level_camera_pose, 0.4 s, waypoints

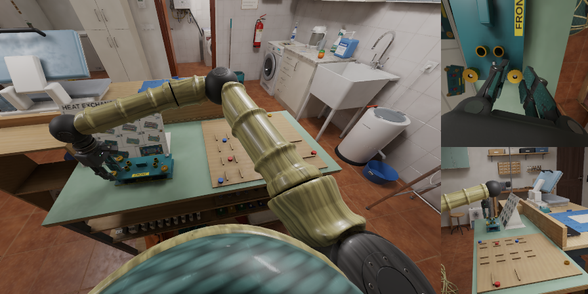R -453 511 353, 0 100 1, -13 1 -99, 31. Base. Head -19 46. Camera 596, 0 71 70, 100 0 0
R387628338500600501487501401031 B500500500 E500500

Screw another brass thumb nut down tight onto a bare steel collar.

R387628338501600501501501400031 E503498
